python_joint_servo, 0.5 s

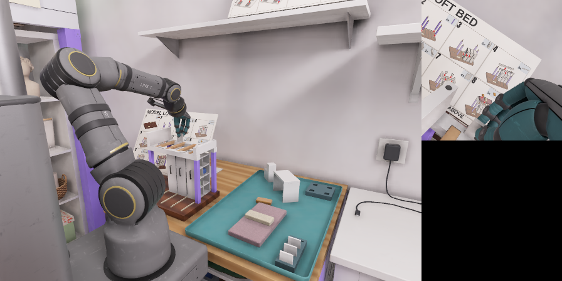R joints 69 -32 81 113 53 35 -7, 468 226 217, 7 26 -96, 100 0 7, 0, tips 13 33 105, 20 46 106, 6 46 106. Torso joints 491. Base. Camera -244 -393 438, 80 54 -26, 56 -83 -2
arm.servo_j([1.203, -0.557, 1.413, 1.965, 0.922, 0.611, -0.114])
arm.gripper.move(0.000)
arm.move_thumb(0.013, 0.033, 0.105)
arm.move_index(0.020, 0.046, 0.106)
arm.move_middle(0.006, 0.046, 0.106)
torso.move(0.491)
base.move(0.000, 0.000, 0.000)

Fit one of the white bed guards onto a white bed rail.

arm.servo_j([1.205, -0.571, 1.424, 1.976, 0.924, 0.595, -0.108])
arm.move_thumb(0.013, 0.034, 0.105)
arm.move_index(0.020, 0.045, 0.106)
arm.move_middle(0.006, 0.045, 0.106)
